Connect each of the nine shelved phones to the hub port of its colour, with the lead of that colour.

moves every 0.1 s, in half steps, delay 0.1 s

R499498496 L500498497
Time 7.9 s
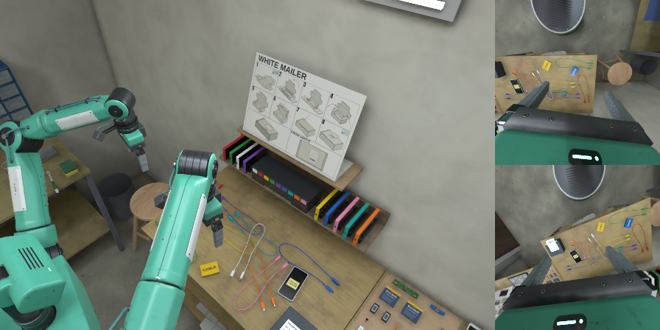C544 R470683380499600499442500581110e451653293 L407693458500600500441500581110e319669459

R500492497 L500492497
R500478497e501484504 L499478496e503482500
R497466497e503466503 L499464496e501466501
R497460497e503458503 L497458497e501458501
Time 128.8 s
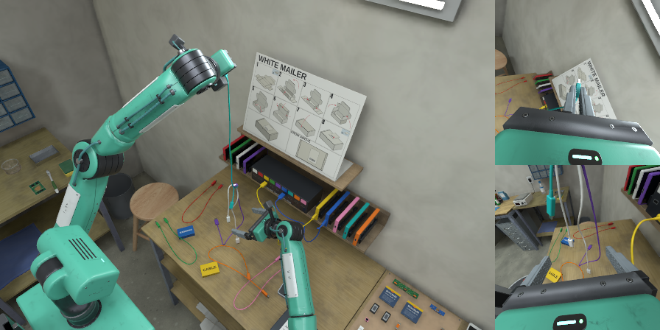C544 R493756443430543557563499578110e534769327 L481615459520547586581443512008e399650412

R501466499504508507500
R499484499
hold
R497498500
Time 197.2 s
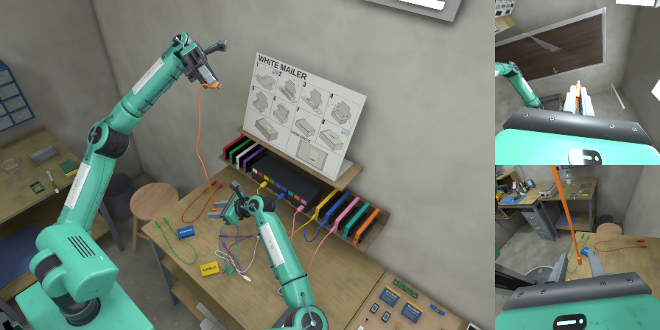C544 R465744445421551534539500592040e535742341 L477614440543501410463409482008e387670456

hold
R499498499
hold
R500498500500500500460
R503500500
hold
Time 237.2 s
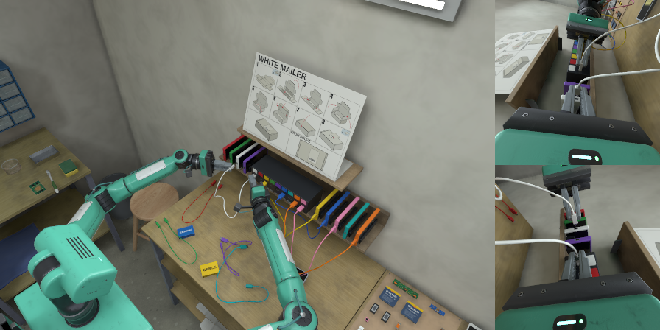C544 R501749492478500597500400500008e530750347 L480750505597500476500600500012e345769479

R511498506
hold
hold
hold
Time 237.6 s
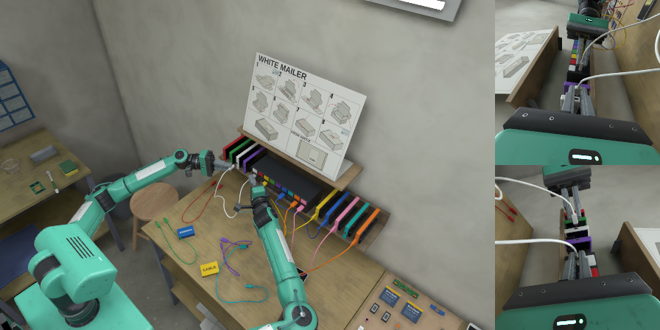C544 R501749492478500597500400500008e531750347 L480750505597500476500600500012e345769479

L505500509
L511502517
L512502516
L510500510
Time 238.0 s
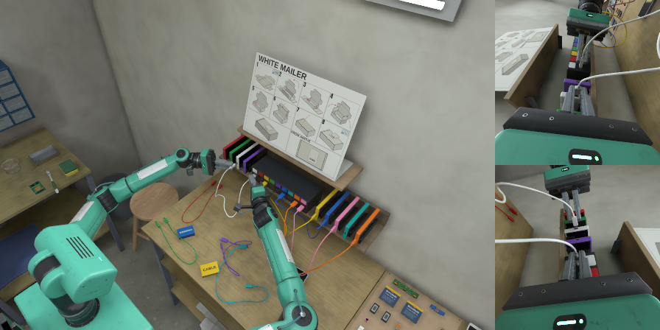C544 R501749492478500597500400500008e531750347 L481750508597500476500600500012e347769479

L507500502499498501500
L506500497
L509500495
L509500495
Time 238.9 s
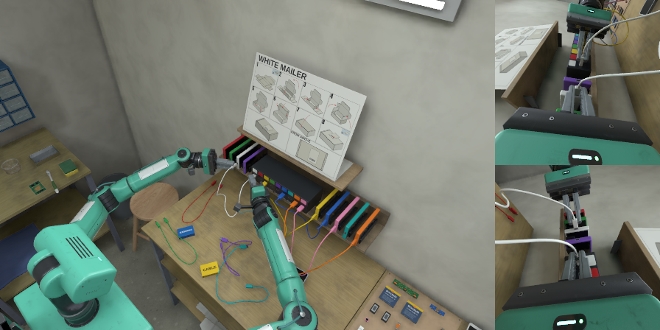C544 R501749492478500597500400500008e531750347 L482750508597500477500600499012e348769479

L511500512
L516500517
L518498516
hold
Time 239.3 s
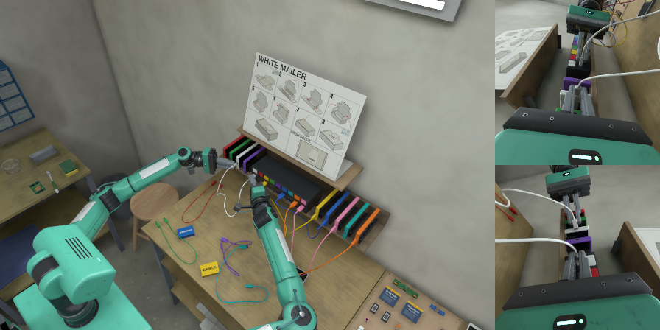C544 R501749492478500597500400500008e530750347 L483750509597500474500600499012e351769479

L508498506
L507498504
L507498504501496499500
hold
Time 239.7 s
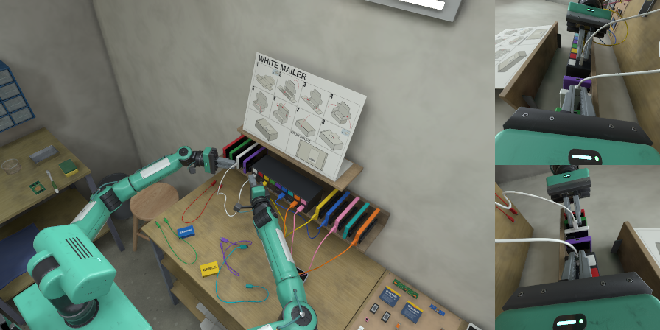C544 R501749492478500597500400500008e530750347 L483750510597500475499600499012e351769479

hold
R501500499500500500500 L501500499500500500500
hold
hold
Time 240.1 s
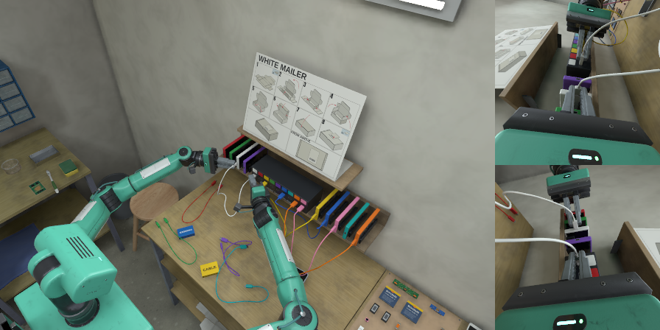C544 R501749492477500597500400500008e531750347 L483750510597500475500600499012e351769479

hold
R500498497 L500498497500500500500
hold
hold
hold
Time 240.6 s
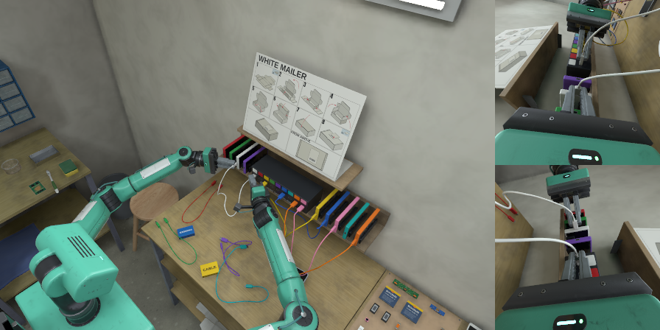C544 R501749492478500597500400500008e531750347 L483750510597500475500600499012e350769479

R500498497500500500510 L500498497500500500510
R504498502500502500508 L503498500500498500508
R508498506 L506498503
hold
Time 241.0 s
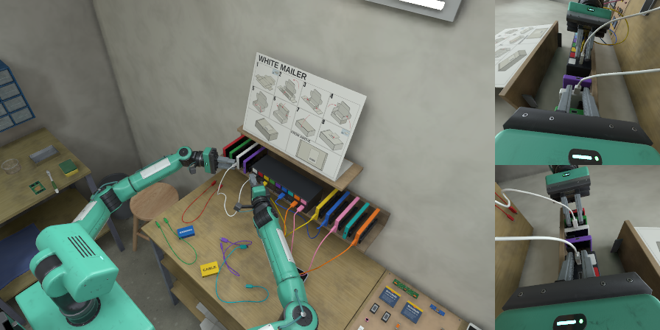C544 R502749493478501598500400501016e531751347 L483751510597500476500600499020e350769479

hold
R499498496 L500496494
R497498494 L497496494
R497498491 L495498494
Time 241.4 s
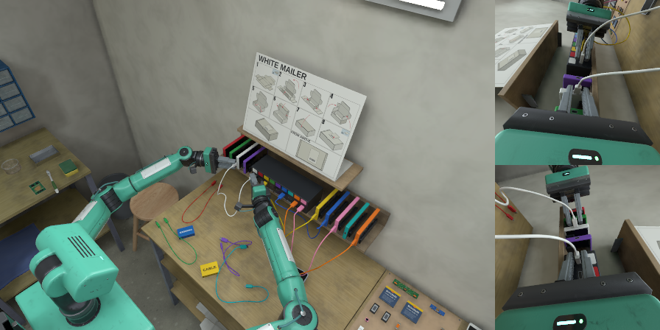C544 R502749493479501598500400501016e530750347 L484750510597500476500600499020e351769479

R499498484 L489498497
R499498473 L479498498
R498496460 L465496498
R494492447 L452492493
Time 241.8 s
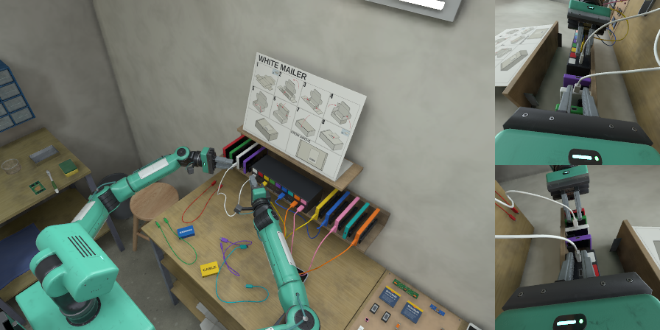C544 R502749489479501598500400501016e531752345 L480751510597500476500600499020e348769479

R490486437 L441486487
R479478429 L434480474501500501500
R470474427499500501500 L433476467504498502523e427480492
R467476433494498505500 L441484470505500506500
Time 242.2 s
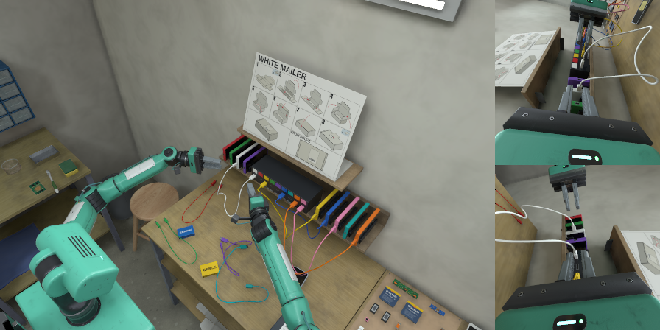C544 R498746475479501598500400501016e535757334 L467747507597501476499600500020e335768477

R470482443490496510500 L455498479510500513500
R478496460483494514500 L476520495515500519500
R487508471475492518500 L491534511521500522500
R491512479473492520500 L499542520522500526500
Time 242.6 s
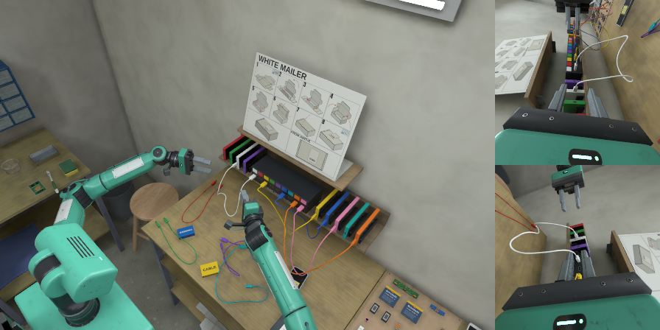C544 R492744464475509596508401512016e538755326 L458749504596514477488599509043e323762477

R493514481471492519500e514390492 L502546523523498528500
R493514481471492519500 L502546523523498528500
R496512482473494520500e501412499 L501546521523498528500e514490506
R493512481473494520500e500472500 L502546523523498528500e522476512
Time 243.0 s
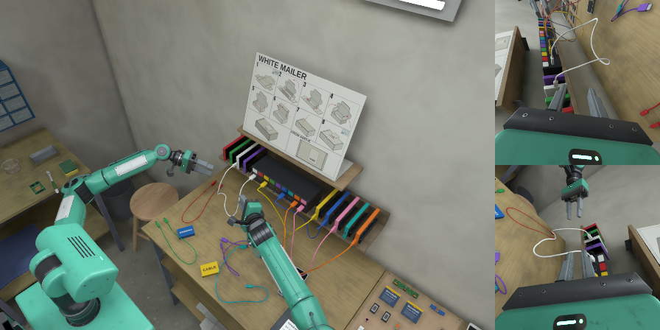C544 R491747460467525591522408533016e541733323 L458760510591537483468591526043e325757479

R491514481471492522500 L504548524523498528500
R491514479471490522500 L504544524525498529500
R489512477471490522535 L501546524523498530500
R489512477471492522500 L499546525523498528500
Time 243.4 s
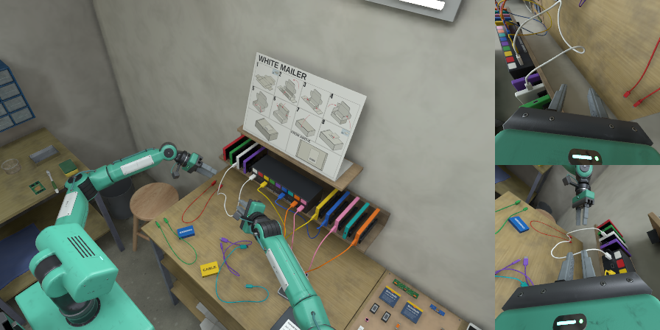C544 R490751456456538582533423554016e541732323 L459771516581558492450576541043e330752481

R489512480471492522500 L501546524523498528500
R491512481471492522500 L499544525525498529500
R492512480471492522500 L499544525525498529500
R492512477470490520500 L499544525523498528500
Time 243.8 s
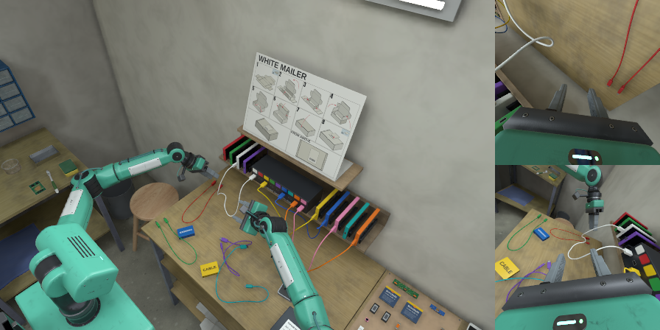C544 R487753452444546569541443571051e541735324 L459782522567574505435555552043e336750483

R492510477473492520500 L498542527523498528500e537488507
R491510479473492520500 L498542527523498528500
R491510479471492522500e495504515 L499542525525498529500
R491510479471492522500 L499542525523498528500
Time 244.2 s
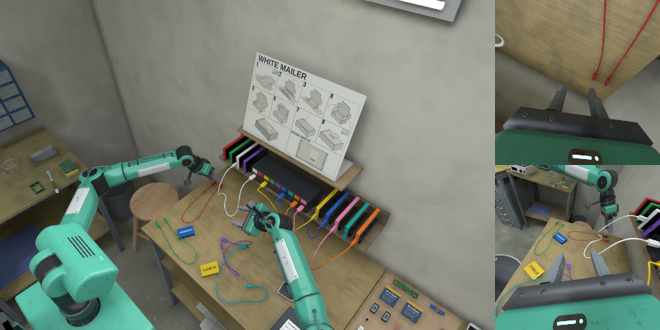C544 R485756448432550554543468584051e540737327 L459792528549585520425530559043e343748484

R491510479473492520500 L501540527522498526500
R492508480475492518500 L505540528519498523500
R495506483478492515500 L511542526516498517500
R496504487486496511500 L514538523511498512500
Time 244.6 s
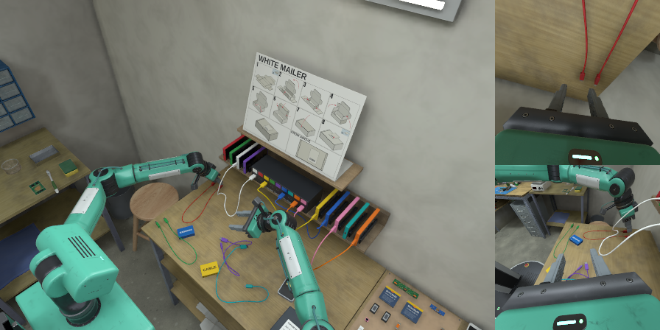C544 R484758444422548539541492591051e540739330 L459802535532588534421506561043e352748484

R496502493490498507500 L515532522505500506500
R497500494 L512522516
L508512509
L504502502
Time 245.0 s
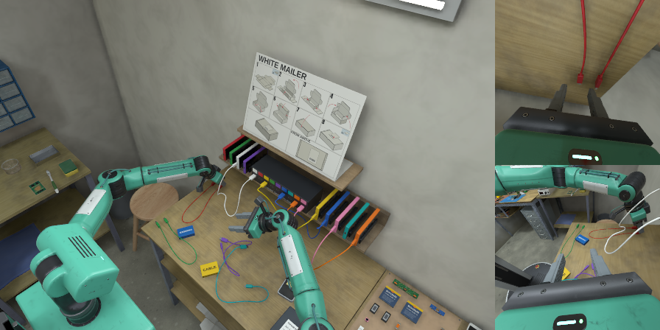C544 R483759443419547535540500592051e539740331 L462809540529588537421500561043e360751484

hold
hold
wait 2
L497504497500496500477
L493512496500492500500
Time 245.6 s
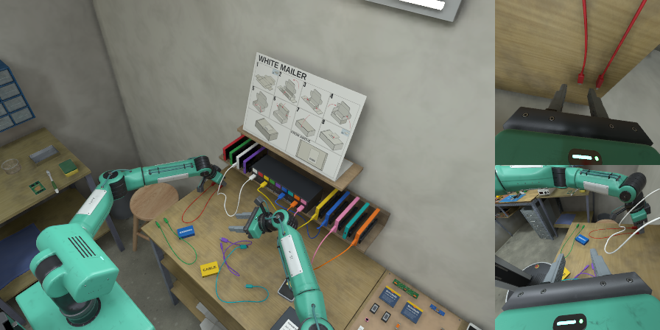C544 R483759443419547535540500592051e539740331 L463809540529588537421500561043e361751484

L492522497500490500500e506506497
L493528498500492500500e509506497
L496524498500496500500
R500498497 L497516497500498500500
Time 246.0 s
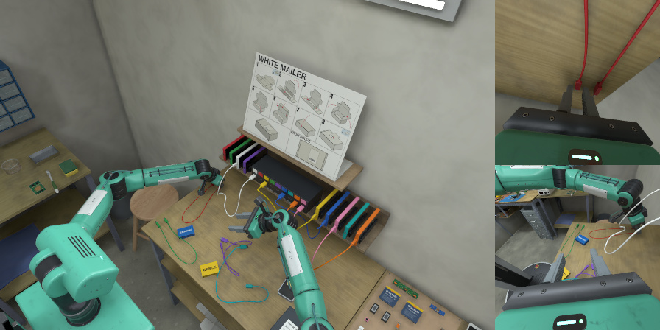C544 R483759443419547535540500592051e539739331 L461814540526588539417500556020e361752483

L500506497
hold
hold
hold
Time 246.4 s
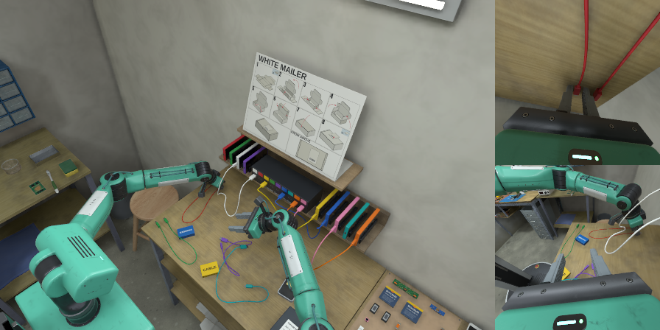C544 R483759442419547535540500592051e539739331 L461816540526588539417500555020e361753483

L500500497500500500481
hold
hold
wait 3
L500498497
